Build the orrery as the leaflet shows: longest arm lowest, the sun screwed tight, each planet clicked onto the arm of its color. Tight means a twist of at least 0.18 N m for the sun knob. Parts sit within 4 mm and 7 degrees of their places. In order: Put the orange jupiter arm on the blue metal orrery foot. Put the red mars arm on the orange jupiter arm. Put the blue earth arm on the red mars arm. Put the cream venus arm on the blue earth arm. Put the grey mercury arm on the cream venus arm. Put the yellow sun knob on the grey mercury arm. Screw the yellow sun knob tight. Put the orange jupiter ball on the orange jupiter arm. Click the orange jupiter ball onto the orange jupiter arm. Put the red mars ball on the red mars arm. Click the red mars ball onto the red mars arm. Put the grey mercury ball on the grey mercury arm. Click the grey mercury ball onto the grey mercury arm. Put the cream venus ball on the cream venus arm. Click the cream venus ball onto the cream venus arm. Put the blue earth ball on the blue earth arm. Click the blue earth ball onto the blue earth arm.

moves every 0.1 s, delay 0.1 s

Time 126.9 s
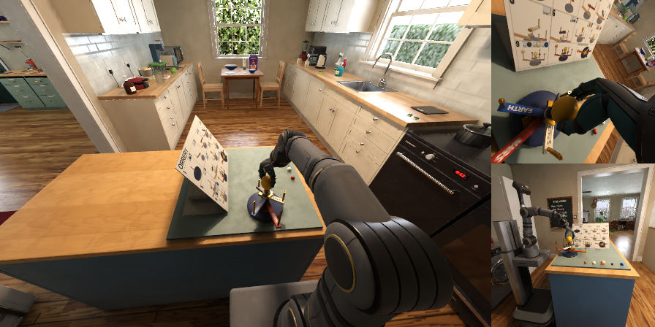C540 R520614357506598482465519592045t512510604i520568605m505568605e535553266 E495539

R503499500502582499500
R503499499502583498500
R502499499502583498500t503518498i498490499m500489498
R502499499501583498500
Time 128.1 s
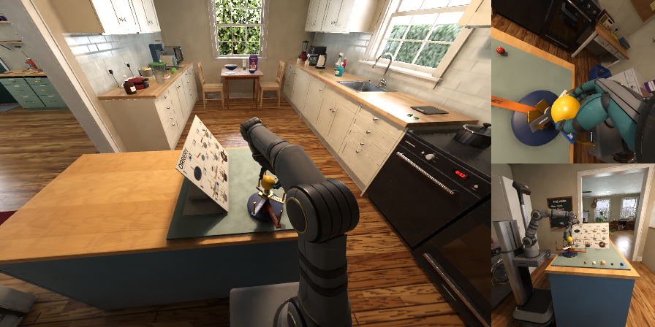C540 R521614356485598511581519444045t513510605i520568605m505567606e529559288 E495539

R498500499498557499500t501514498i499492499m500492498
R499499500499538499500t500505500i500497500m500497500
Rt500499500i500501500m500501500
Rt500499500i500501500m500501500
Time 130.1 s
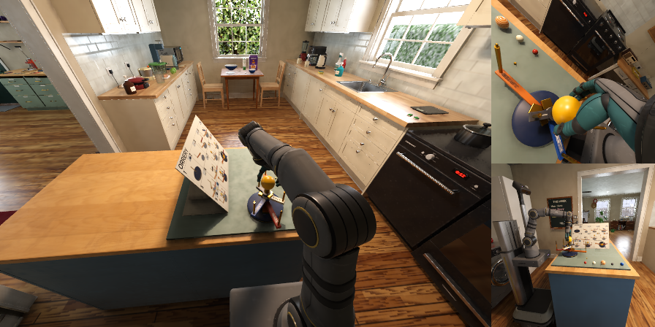C540 R521614357482598499598518504059t513503605i520574606m505575605e530557282 E495539

R499499503500417499500
R498499502501417499500
R498499502501418500500
R498499502501418500500
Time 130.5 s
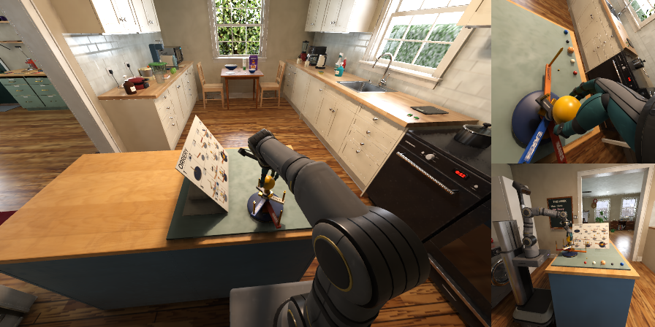C540 R520614357489598485561518577059t513503605i520574606m505575605e533553269 E495539

R499499502501418500500
R499499502501418501500
R499499501501418501500
R498499501501418502500
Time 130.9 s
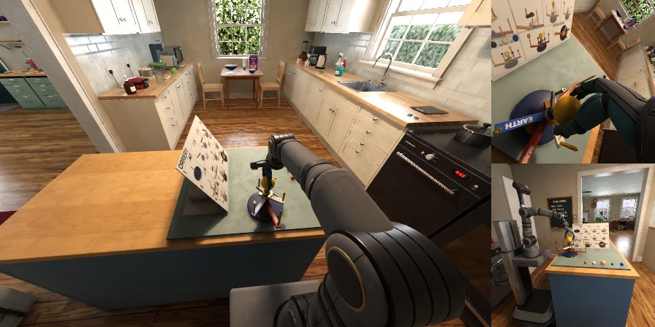C540 R520614357504598481484519597059t513503605i520574606m505575605e535553264 E495539

R498499500501417502500
R497499500501417502500
R498499499500416502500
R498499498500416502500
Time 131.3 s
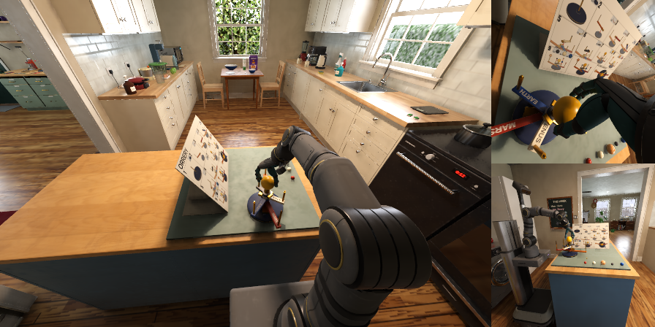C540 R520614357517598491417519553059t513503605i520574606m505575605e535553271 E495539

R500499498499416502500
R500499497499417502500
R502500497499417501500
R502500497499417501500
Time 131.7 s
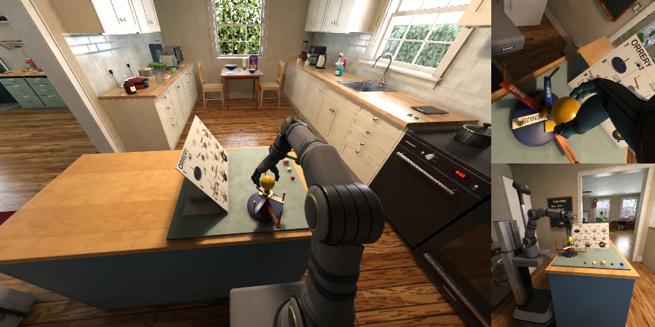C540 R519614357517598506406518472059t513503605i520574606m505575605e535558285 E495539

R503500498499417500500
R503500499499420500500t500501500i500498500m500497500
R503500499499430500500t500502500i500499500m500498500
R503499500499443500500t500512500i500495500m500494500
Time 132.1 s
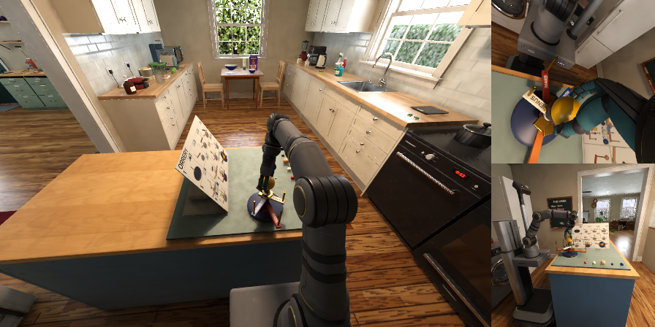C540 R520614356508598517459518411057t513504605i520574606m505574605e534563295 E495539

R502499500499462500500t500503500i500497500m500496500
R501499500t500503500i500496500m501495500
Rt499496499i500496499m501496500
Ri500496500
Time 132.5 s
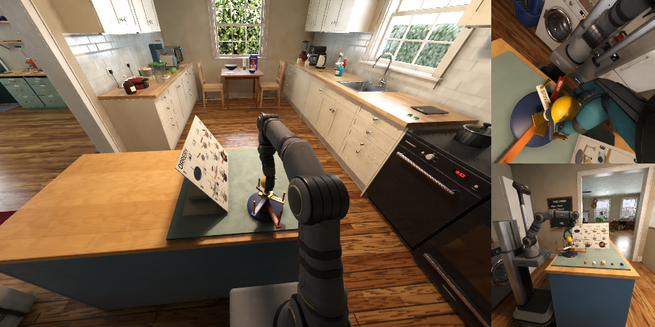C540 R520614356500598517498517402049t513507605i520569605m506569605e532565297 E495539

Rt500511499i499495500m500495499
Rt502526496i499489499m499489497
Rt503536491i498484497m499484495
Rt503533492i499484497
R501500500500502500500t502531493i499482497m500483496
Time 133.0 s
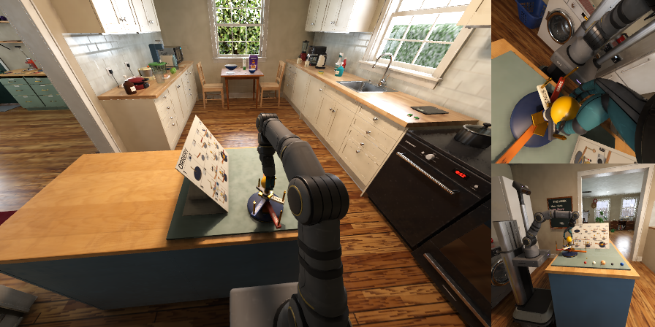C540 R520614356500598517499517402044t513510604i520568605m505567605e532565297 E495539

R500500500500512500500t502527494i499484497m500485496
R500500500500525500500t502523496i499488498m500488498
R499500501500545500500t502518498i498491499m500491499
R498500502500562500500t501514498i498493499m500493499
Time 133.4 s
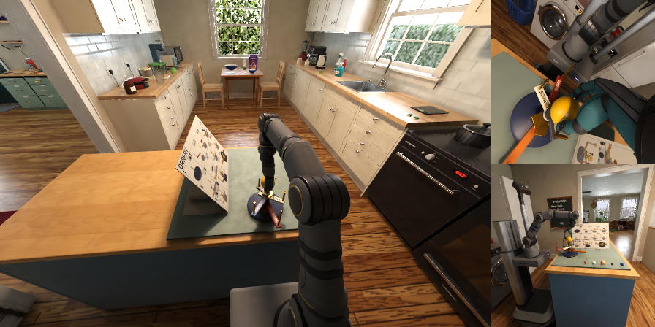C540 R520614356503598517486518403044t512510604i521567605m505566605e532564297 E495539

R498500502500574500500t501511499i499494499m500494499
R498500503500580501500t501510499i499495499m500495499
R499500503500582501500t502513499i499493500m500493499
R499500504500583501500t502518498i499491499m500491498
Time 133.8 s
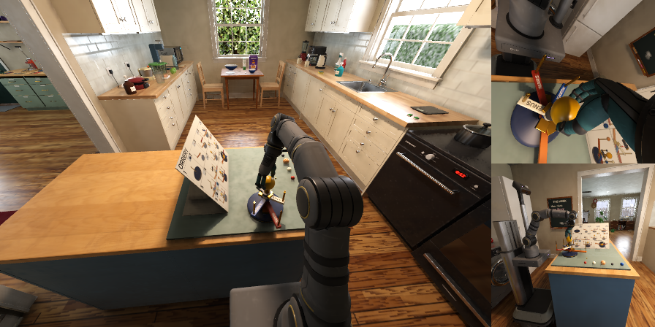C540 R519614357515598511419518444046t512509604i520568605m505567605e535560291 E495539

R500500504500583501500t502521497i499489499m500489498
R501500504500584501500t502522497
R502500503500584501500t502521497
R502500503500583501500t503520497i499490499
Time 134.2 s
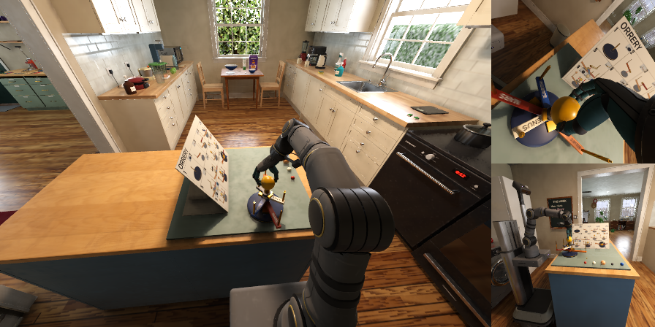C540 R519614357518598495405519524045t511509604i520567605m505566605e536555278 E495539

R503500502501583501500
R503500502501583501500t503519498i499491499m500490498
R504500501501583500500
R503500500501583500500t503517498m500491498
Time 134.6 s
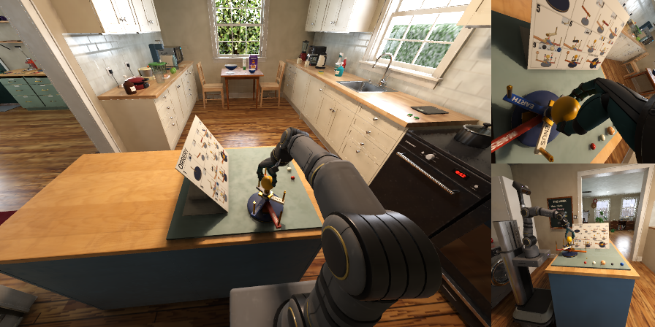C540 R520614357510598484446519582045t511510604i520567605m505567606e536553269 E495539

R503500500502583500500t504516498
R503500499502583499500
R503500499502583499500
R502500499502583499500
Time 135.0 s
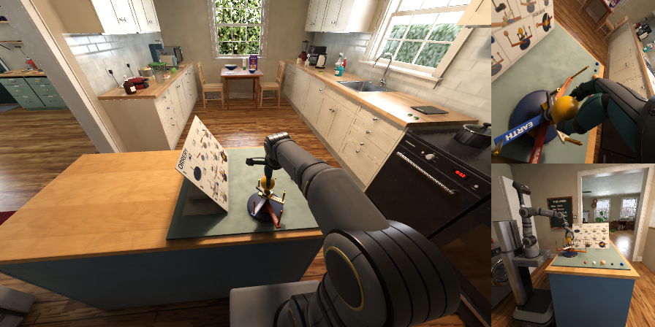C540 R520614357493598482536520591045t512510604i520568605m505567606e534553265 E495539

R502500498502583498500t503517497i498489498m500489497
R501499498501583498500
R501500497501583498500
R500499497500583498500t502518498i499489499
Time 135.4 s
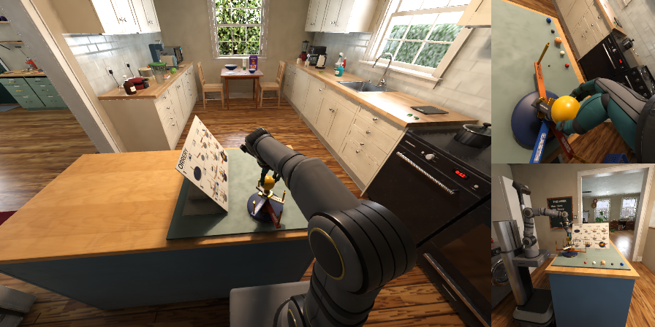C540 R521614357483598492588519543045t513510604i520568605m505567605e532554272 E495539

R499499497500583498500
R498499497499583498500
R498500497499583499500
R497500498499581499500
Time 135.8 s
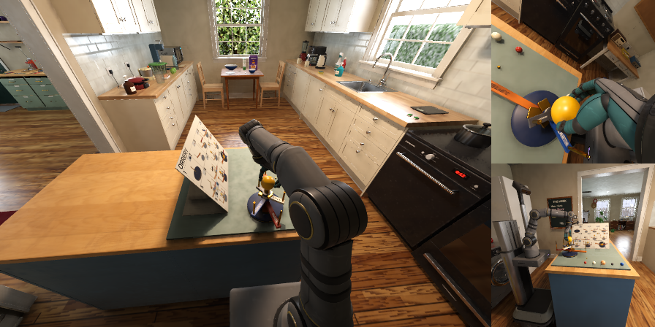C540 R521614356484598509586519453045t512510604i520568605m505567605e529559288 E495539

R498500499499571499500
R498500499499558499500
R499500500499538499500
hold
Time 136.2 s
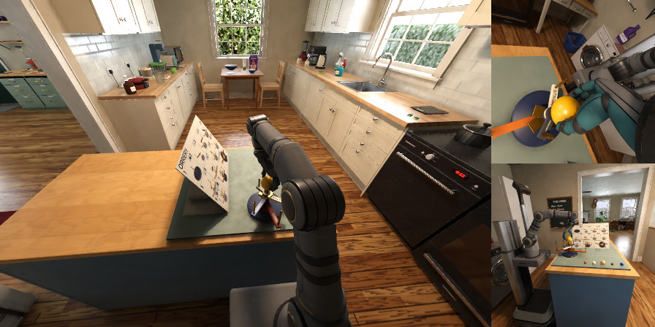C540 R520614356492598516544518412045t513510604i520568605m505567605e528563294 E495539

R500499500499509500500
hold
Rt502519497
hold
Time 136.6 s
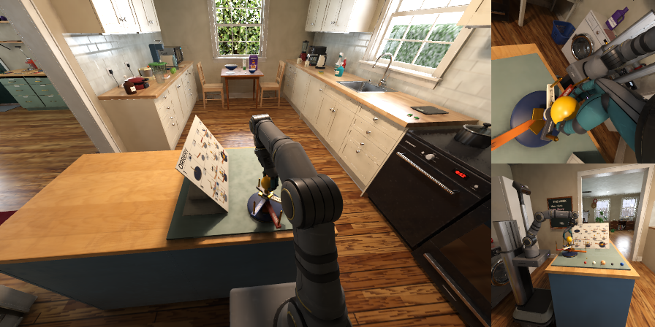C540 R520614356494598517533518407045t513510605i520568605m505567605e528564295 E495539

Rt501515498i499492499m500492498
Rt500505500i500497500m500497500
Rt500499500i500501500m500501500
Rt500499500i500501500m500501500
R501500501500498500500t500498500i500502500m500502500
R501500501500489500500t500498500i500502500m500502500
R501500501500475500500t500495500i500506500m500506500
R502500501500455500500t500496500i500504500
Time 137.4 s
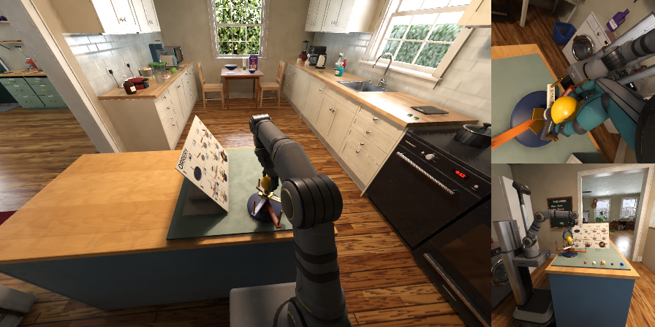C540 R520614356493598516537518409051t512507605i520571606m505570606e528564295 E495539

R503500502500438500500t500498500
R503499502500426500500
R502499503500421499500
R502499503500418499500
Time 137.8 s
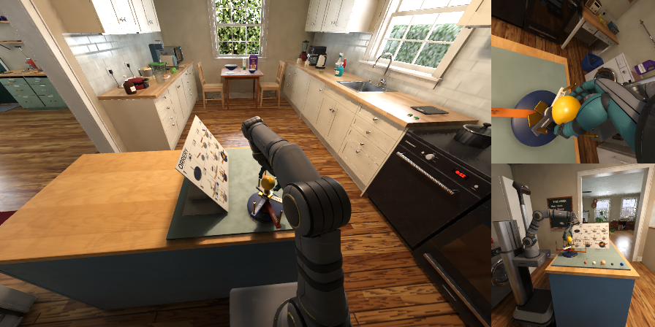C540 R521615357485598510582518445058t512504605i520574606m505575606e528561291 E495539

R501499503500418499500
R500499503500417499500
R500499503500417499500
R499499503500417499500
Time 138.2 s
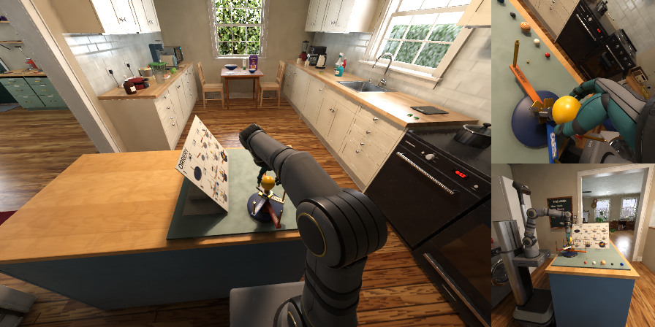C540 R521614357482598495595518525058t512504605i520574606m505575606e531555279 E495539

R499499502501417500500
R498499502501417500500
R498499502501418500500
R498499502501418500500
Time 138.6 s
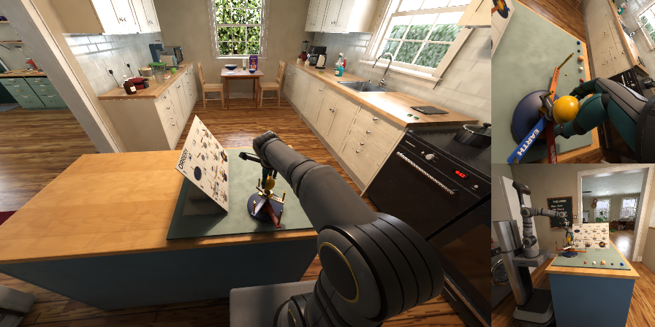C540 R520615357494598482534519592058t512504605i520574606m505575606e534553265 E495539

R498499502501418501500
R499499501501418501500
R499499501501417502500
R498499500501417502500
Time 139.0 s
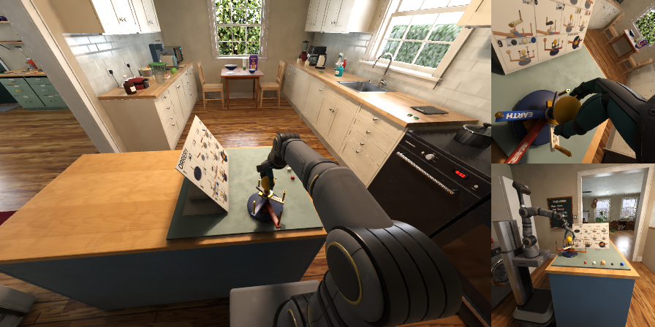C540 R520615357508598482464519591058t512504605i520574606m505575606e535553265 E495539

R498499500501417502500
R498499499500417502500
R499499498500417502500
R499499498499416502500
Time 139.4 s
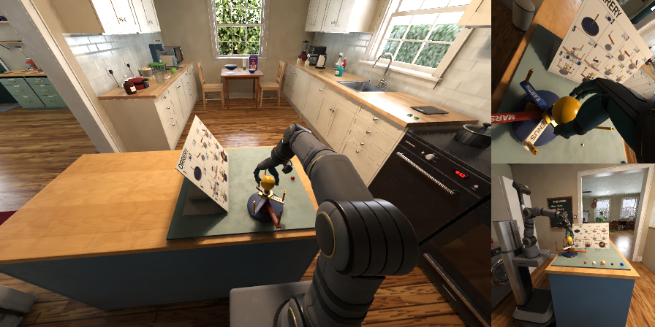C540 R520614357519598496405519524058t512504605i520574606m505575606e535555278 E495539

R500499497499416502500
R501500497499417501500
R502500497499417501500
R503500498499418500500
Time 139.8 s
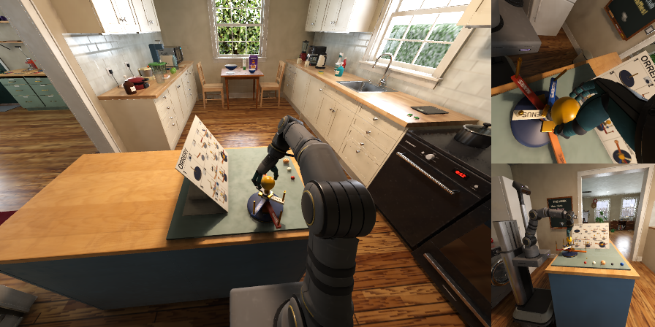C540 R519614356516598509414518452058t512504605i520574606m505575606e535559288 E495539

R504500499499419500500t500503500i500498500m500497500
R503500499499429500500t500504500i500499500m500498499
R503499500499443500500t501513500i499495500m500494499
R501499500499463500500t500504500i500496500m500496500
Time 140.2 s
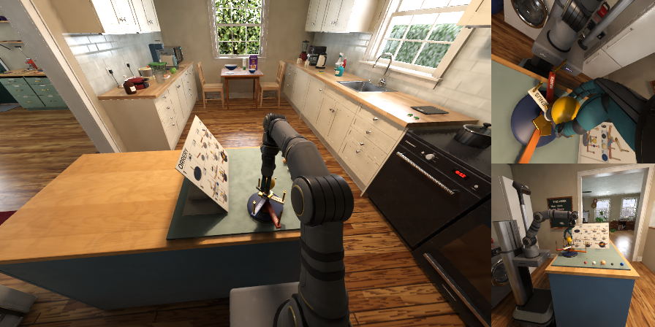C540 R520615356505598517474518405053t513507605i520573606m505572605e533564296 E495539

R501499500t500499500i500496500m500495500
Ri500496500m500500501
R500500500500497500500t500509499m500497499
Rt501524496i499491499m500491498
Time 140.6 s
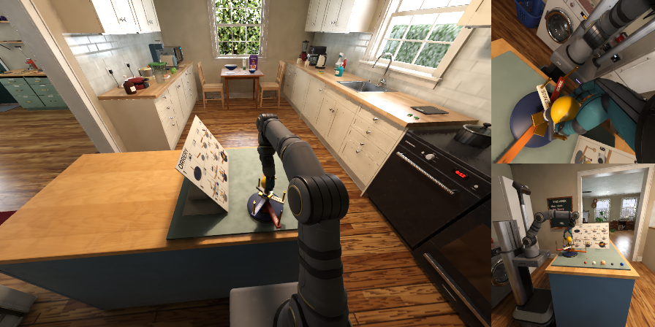C540 R520614356500599517498517402048t513508605i520569606m505569605e532565298 E495539

Rt502535491i499484497m500484495
Rt502534491i499483497m500484496
Ri499482497m500483496
R501500499500502500500t502529493i498484497m500486497
R500500500500512500500t502525495i499487498m500488498
R500500500500525500500t501520497i499490499m500491499
